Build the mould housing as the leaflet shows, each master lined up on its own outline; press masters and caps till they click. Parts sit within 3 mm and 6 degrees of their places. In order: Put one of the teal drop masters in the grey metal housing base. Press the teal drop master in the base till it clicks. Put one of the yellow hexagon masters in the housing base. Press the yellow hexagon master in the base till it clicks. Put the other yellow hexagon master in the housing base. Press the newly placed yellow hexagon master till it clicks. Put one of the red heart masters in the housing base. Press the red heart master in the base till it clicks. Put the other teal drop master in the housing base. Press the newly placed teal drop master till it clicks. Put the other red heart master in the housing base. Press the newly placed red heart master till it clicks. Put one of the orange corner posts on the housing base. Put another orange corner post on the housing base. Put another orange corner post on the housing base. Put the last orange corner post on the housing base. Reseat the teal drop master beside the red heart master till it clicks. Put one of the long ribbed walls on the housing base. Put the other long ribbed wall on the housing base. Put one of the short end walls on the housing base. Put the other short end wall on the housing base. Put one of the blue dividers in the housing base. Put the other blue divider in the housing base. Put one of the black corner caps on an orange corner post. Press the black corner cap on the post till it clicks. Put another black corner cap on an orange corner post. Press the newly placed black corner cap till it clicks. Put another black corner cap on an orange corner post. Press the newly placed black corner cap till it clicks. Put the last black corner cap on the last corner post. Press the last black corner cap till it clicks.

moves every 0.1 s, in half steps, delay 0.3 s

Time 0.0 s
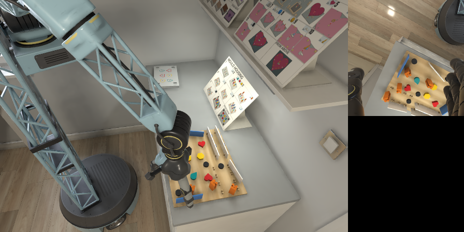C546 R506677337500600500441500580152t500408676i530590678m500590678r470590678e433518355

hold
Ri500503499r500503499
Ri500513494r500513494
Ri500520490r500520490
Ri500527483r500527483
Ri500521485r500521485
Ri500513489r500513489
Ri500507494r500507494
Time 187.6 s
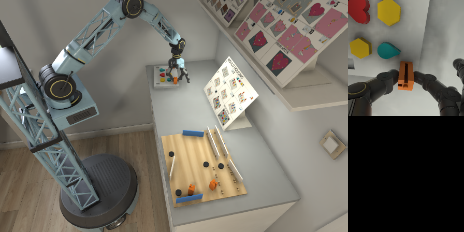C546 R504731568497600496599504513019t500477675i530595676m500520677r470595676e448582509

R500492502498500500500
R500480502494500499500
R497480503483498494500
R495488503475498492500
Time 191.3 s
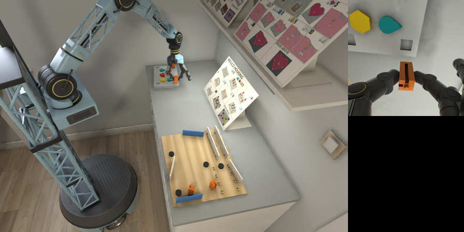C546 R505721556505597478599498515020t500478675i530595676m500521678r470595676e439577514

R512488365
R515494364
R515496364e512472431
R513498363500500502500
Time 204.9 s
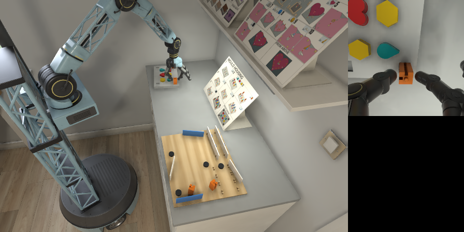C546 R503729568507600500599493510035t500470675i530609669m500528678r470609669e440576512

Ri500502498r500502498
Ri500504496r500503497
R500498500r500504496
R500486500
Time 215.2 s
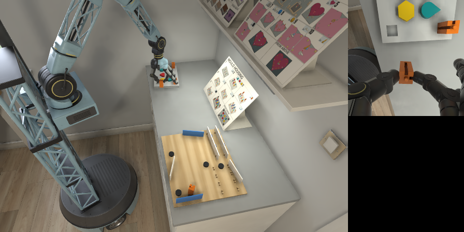C546 R478718547505600499600495501020t500477675i530596676m500520677r470608670e424555499

R491526523
R499518506500498500500
hold
hold
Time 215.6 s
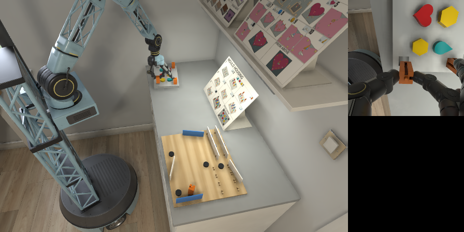C546 R471723564505600500599495509020t500477675i530596676m500520677r470608670e423561510

hold
hold
hold
R500502498502500500500
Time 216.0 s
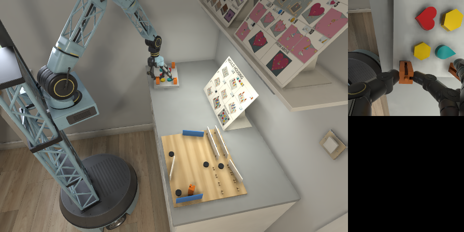C546 R470725565505600500599495510020t500477675i530596676m500520677r470608670e424563511

R498506498502500502500
R500508498
R500506500
R500506500
R498506500
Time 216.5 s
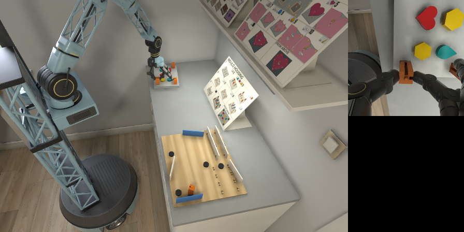C546 R470726564504600501599496510020t500477675i530596676m500520677r470608670e425563511

R500508500
R500508500
R500508500
hold
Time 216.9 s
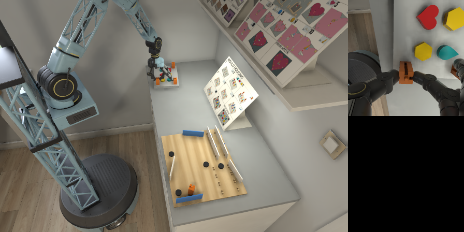C546 R470727564503600501599496510020t500477675i530596676m500520677r470608670e426564511

R500502500
hold
hold
Rt500506498m500491497
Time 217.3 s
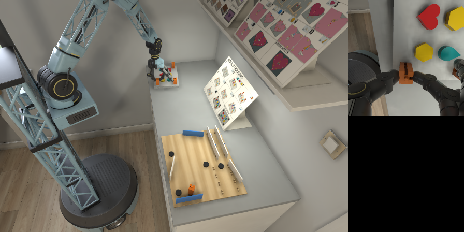C546 R470729564503600501599497510020t500477675i530596676m500520677r470608670e426565512

Rt500499500m500499500
Rm500501500
hold
Rt500499500m500501500
hold
Rt500495500i500502499m500504500r500501499
Rt500494500i500515492m500506500r500508494
Ri500517490m500505500r500512491
Rt500498500i500516490r500511491
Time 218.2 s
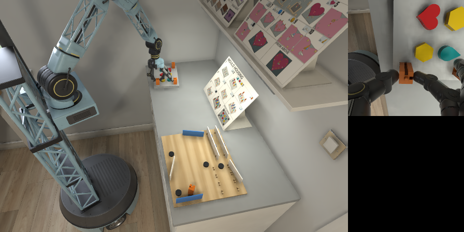C546 R470729564503600501599496510025t500475675i530596676m500523678r470608670e426565512

Ri500513490r500509493
Ri500512491r500506495
hold
Ri500505496
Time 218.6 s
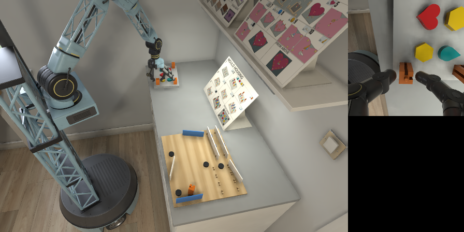C546 R470729564503600501599496510035t500470676i530614666m500528678r470619662e426565512

Ri500502498
R500498498
R500486498
R500472498i500503497
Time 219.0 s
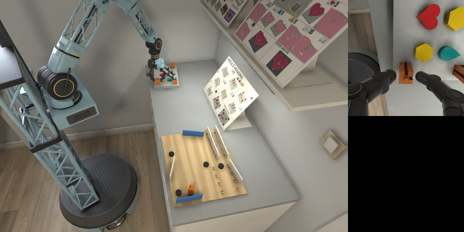C546 R470729564503600501599496510035t500470676i530624658m500528678r470624657e426565512

R503464488e496478472
R506466473
R515472444500504500500
R521478417500506502500
